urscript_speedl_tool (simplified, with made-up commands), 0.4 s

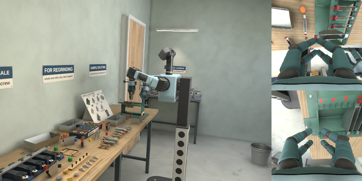R 116 424 2422, 0 100 0, -94 0 35, 21, tips 19 -19 131, 19 19 131, -19 19 131, -19 -19 131. L -23 352 2282, 3 99 15, 29 -15 95, 0, tips 19 7 130, 19 -9 130, -19 -4 130, -19 5 130. Base. Camera 623, 1 14 99, 100 -5 0

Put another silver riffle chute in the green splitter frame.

right: speedl(in_tool([-0.003, 0.001, 0.001, 0.00, 0.00, 0.00]), a=5)
right: rq_move(206)
right: set_thumb([0.000, 0.000, 0.000])
right: set_index([0.000, 0.000, 0.000])
right: set_middle([0.000, 0.000, 0.000])
right: set_ring([0.000, 0.000, 0.000])
left: speedl(in_tool([0.001, 0.003, 0.001, 0.00, 0.00, 0.00]), a=5)
left: rq_move(255)
left: set_thumb([0.000, 0.000, 0.000])
left: set_index([0.000, 0.000, 0.000])
left: set_middle([0.000, 0.000, 0.000])
left: set_ring([0.000, 0.000, 0.000])
set_base([-0.043, -0.204, -0.002])
